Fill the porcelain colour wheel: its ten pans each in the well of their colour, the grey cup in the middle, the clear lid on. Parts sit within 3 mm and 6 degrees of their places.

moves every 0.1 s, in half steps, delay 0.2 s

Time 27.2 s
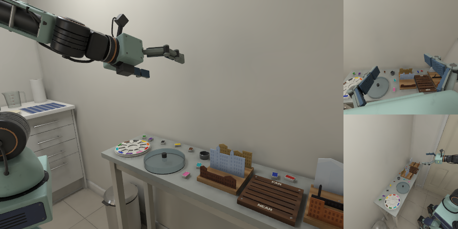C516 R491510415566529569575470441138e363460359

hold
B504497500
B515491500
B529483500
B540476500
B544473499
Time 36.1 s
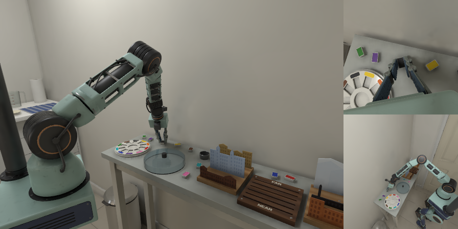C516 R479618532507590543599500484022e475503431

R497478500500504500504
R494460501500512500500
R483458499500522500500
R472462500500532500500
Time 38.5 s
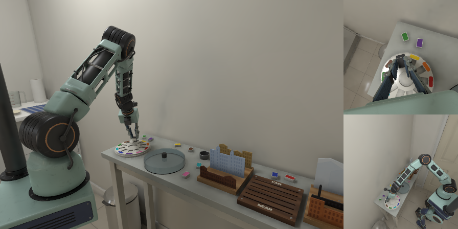C516 R438610531502590544600500496021e453489436

hold
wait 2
R501508498
R501514496
R500514497500498500500
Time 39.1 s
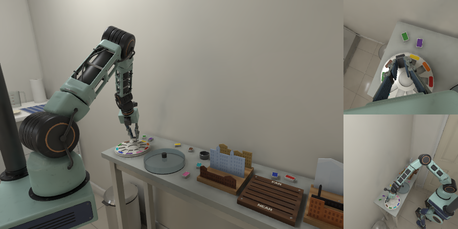C516 R438610531502590544600500496021e453489436

R500512500
R500512500
R500512500
R498510499
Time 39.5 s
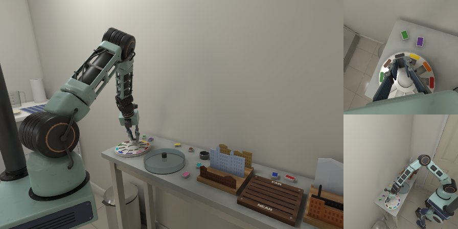C516 R438613531501590544600500497021e453490437

R500508500
R500506500
hold
hold
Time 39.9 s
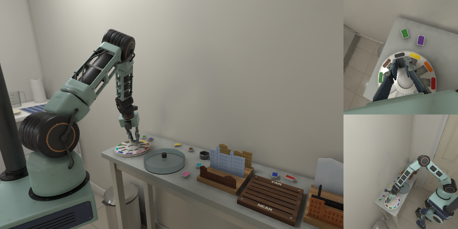C516 R438615531501590544600500497021e453491439

R500502500500500500513
hold
hold
hold
R500502500
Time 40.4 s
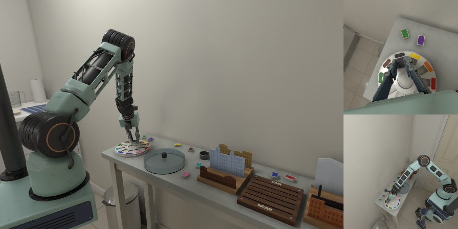C516 R438615531501590544600500497028e453491439

hold
R502492504
R505476512
R516470534500498500500
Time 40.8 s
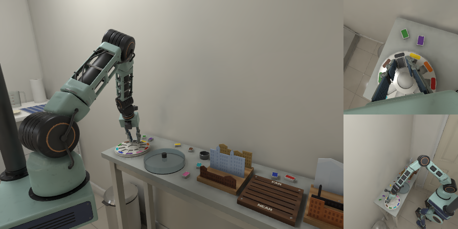C516 R438615531501590544600500497034e453491439

R526480563500494500500
R535494581500492500500
R536498585500492500500
R528498570502494501500
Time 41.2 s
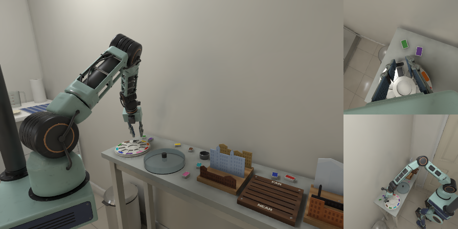C516 R442610541500590544600500500035e458496439

R520500551503496500500
R513500529503498500500
R504498514
hold
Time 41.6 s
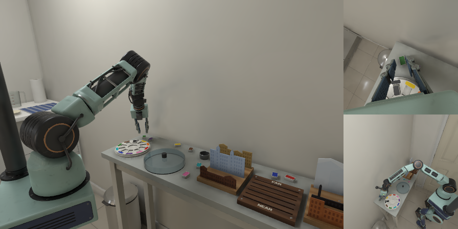C516 R448610554498590544600500504035e463510445

hold
R500500500
hold
hold
hold
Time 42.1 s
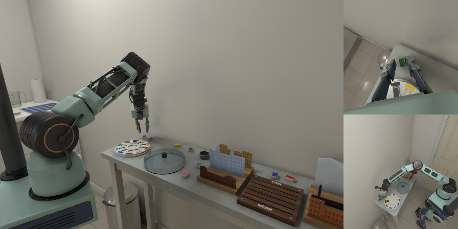C516 R448610555498590544600500504035e463511445

R502518501
R502536501500498500500
R502540501
R500530500
R498516499
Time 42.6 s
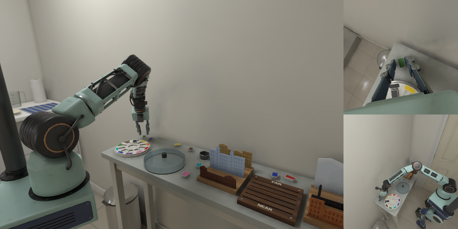C516 R449615556498590544600500505035e463513446

R500506500
hold
hold
R500500500500500500482
hold
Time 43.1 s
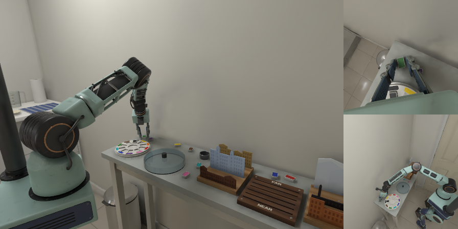C516 R449618556498590544600500505035e463516447

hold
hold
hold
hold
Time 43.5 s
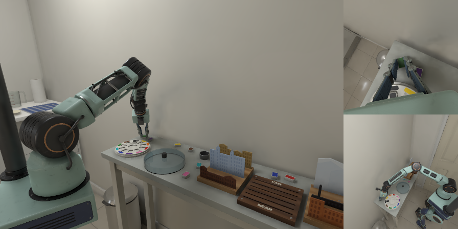C516 R448618556498590544600500505022e463516447

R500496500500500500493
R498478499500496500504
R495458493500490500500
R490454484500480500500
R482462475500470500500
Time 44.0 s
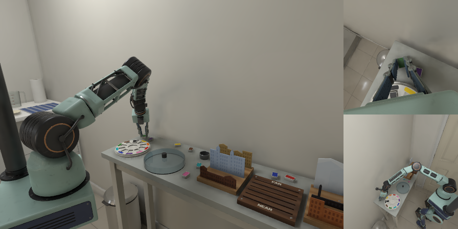C516 R448616556497590544600500506021e464515447

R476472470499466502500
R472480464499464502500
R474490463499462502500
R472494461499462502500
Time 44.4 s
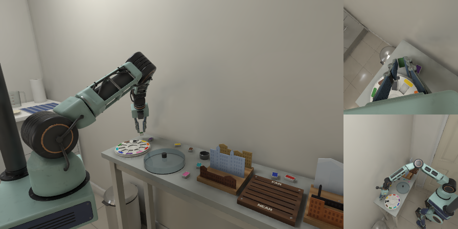C516 R445607551489590543597500525022e470511441

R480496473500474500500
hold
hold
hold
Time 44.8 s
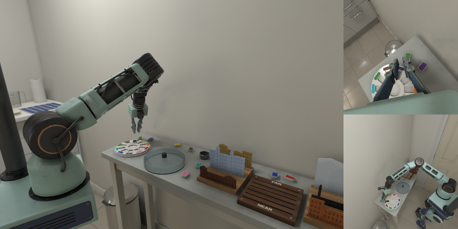C516 R440605543479590539587499549016e476512436

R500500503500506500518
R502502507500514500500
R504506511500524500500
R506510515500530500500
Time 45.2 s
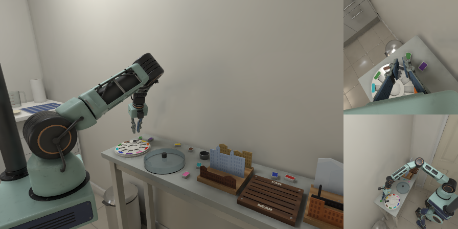C516 R440606543479590539588499548017e476512436

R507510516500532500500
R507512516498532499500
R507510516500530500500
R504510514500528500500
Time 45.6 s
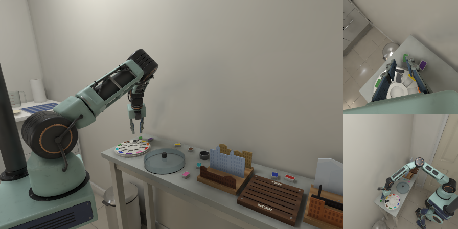C516 R441608546487590542596500529034e470509439

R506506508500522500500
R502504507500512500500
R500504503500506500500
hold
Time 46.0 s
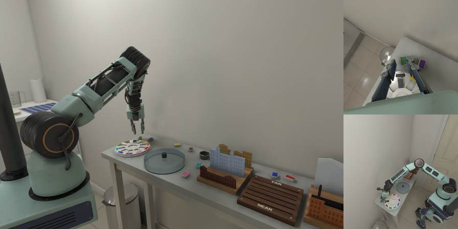C516 R442609549496590544600500508034e463506443

hold
hold
hold
hold
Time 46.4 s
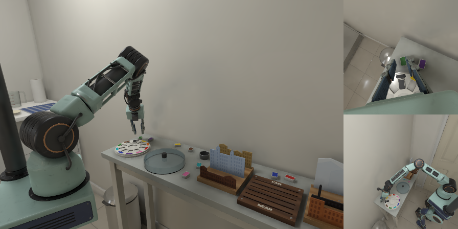C516 R442610550497590544600500506034e462506443

hold
R504510501498504499500
R509520505498508499500
R506528505500508500500
R505530504
R502526501501502498500
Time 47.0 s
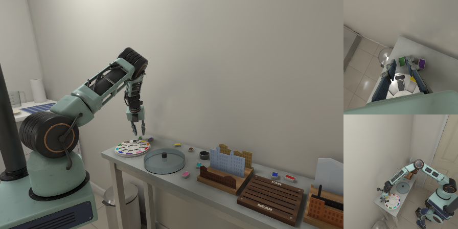C516 R443613550499590543600500502034e461507444

R500518500
R498510499
hold
hold
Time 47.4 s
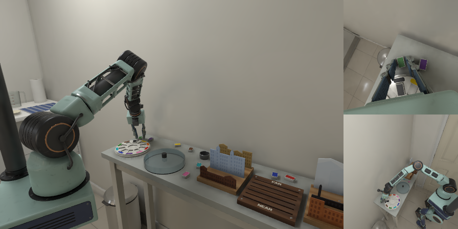C516 R443618550500590544600500501034e460509446

hold
R500500500500500500482
hold
hold
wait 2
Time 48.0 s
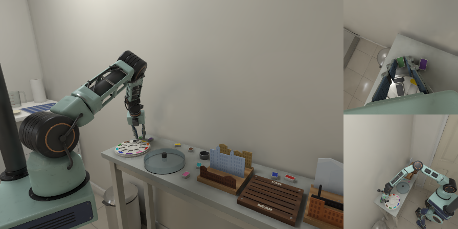C516 R443618550500590544600500501027e460510446

hold
R500488500500498500493
R498466499500494500504
R495450493500486500500
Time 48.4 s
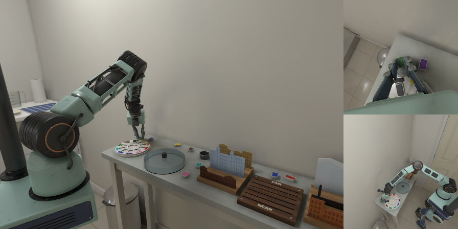C516 R443618550500590544600500501021e460510446

R490448487499474502500
R485458480499466502500
R482472475499464502500
R480484471500464500500
